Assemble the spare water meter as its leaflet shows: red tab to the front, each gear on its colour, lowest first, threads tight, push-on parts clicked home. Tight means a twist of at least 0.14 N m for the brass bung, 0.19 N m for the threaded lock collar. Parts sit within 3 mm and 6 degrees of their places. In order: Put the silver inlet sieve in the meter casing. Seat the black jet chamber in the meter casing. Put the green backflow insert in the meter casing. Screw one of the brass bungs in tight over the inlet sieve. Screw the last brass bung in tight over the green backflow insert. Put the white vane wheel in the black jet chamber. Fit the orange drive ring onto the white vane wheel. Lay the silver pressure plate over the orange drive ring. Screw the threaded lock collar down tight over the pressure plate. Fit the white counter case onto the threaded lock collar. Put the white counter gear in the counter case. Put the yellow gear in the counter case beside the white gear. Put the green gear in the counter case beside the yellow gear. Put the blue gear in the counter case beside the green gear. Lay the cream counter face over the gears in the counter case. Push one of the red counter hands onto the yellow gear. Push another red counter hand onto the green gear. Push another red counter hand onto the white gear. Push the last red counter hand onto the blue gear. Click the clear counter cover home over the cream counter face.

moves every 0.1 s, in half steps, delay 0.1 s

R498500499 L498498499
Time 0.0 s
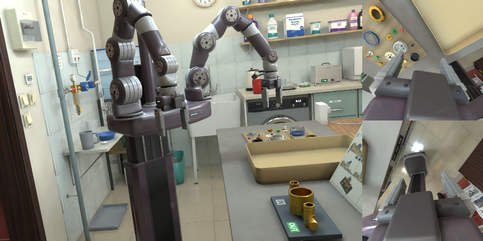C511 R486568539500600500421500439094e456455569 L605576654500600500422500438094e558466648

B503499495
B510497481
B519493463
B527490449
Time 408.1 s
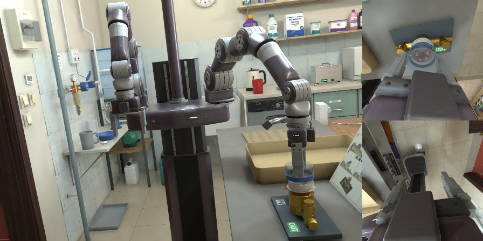C511 R446568549500600500400500507094e443457594 L577595486500600500459500409077e559497540

L504506502
L501504503
L499504502
L497506501
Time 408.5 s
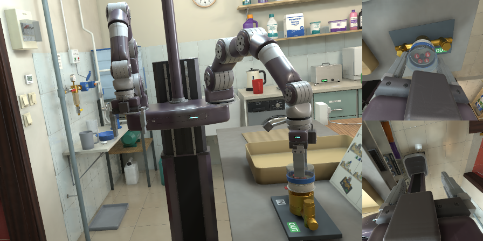C511 R446568549500600500400500507094e443457594 L578597486500600500459500409077e560498540

L496504503
L498502504
L499500502
hold
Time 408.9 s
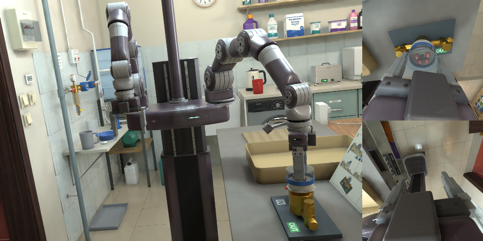C511 R446568549500600500400500507094e443457594 L577599486500600500459500409077e560499540

hold
L498504504
L498512504
L499514502
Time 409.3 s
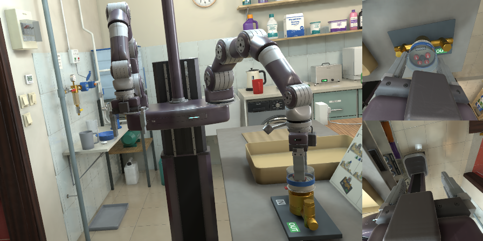C511 R446568549500600500400500507094e443457594 L577600486500600500459500409077e560500539

L499514502
L499512502
L499510502500500500500
L499512502
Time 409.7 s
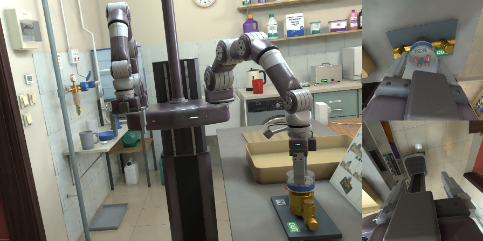C511 R446568549500600500400500507094e443457593 L577602486500600500459500409077e560501539

L499516502
L499518502
L499520502
hold
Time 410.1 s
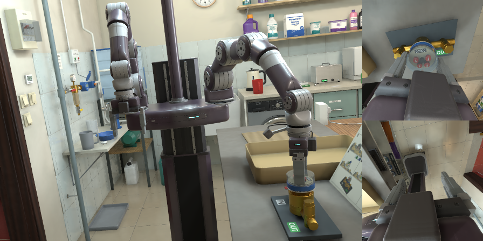C511 R446568549500600500400500507094e443457593 L577602486500600500459500409077e560502538

hold
hold
L500510504
L500502504
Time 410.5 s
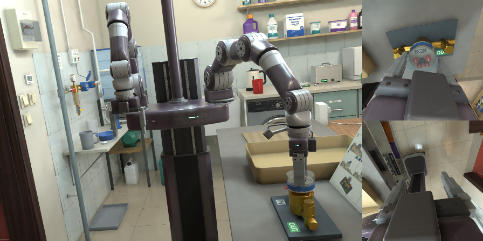C511 R446568549500600500400500507094e443457593 L577603486500600500459500409077e560502538

L498496504
L498492504
hold
hold
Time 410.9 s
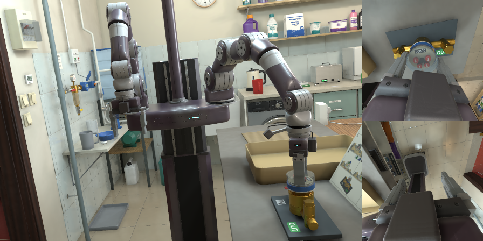C511 R446568549500600500400500507094e443457594 L577603486500600500459500409077e560501539

hold
L498496504
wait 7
L498498504500500500516
hold
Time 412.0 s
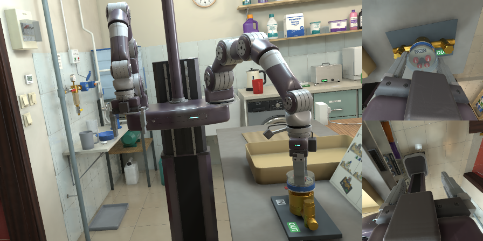C511 R446568549500600500400500507094e443457594 L577603486500600500459500409089e560501539

hold
hold
hold
L499482502
L499458502
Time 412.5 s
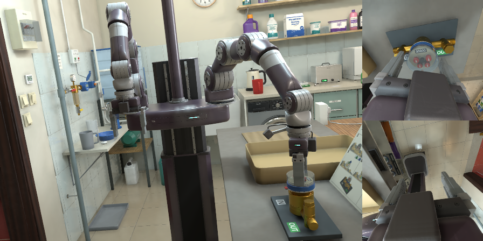C511 R446568549500600500400500507094e443457593 L577602486500600500459500409093e560500539

L492446525
L479452561
L467464589
L463476602
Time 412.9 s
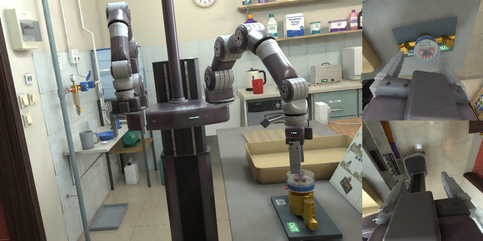C511 R446568549500600500400500507094e443457594 L575593494500600499459499409093e557487547

L467484593
L475490570
L485494542
L493498519
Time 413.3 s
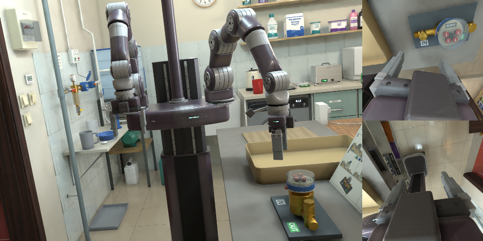C511 R446568549500600500400500507094e443457593 L569589511500600499459499409093e554478556

hold
hold
hold
hold
